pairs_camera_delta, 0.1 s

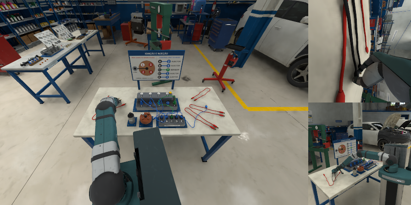R -374 -15 1164, 35 4 94, -88 -34 34, 3, tips 15 33 124, 16 59 126, 7 43 68. Base. Head -103 45. Camera 1628, 0 -71 -71

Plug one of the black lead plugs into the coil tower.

position x=+0 y=+0 z=+0 rotation rx=+0.0 ry=+0.3 rz=+0.0 grip=-3 thumb thumb_x=+1 thumb_y=+7 thumb_z=-2 index index_x=+1 index_y=-7 index_z=-2 middle middle_x=+0 middle_y=+0 middle_z=-3 | base forward=+0 left=+0 turn_left=+0.0
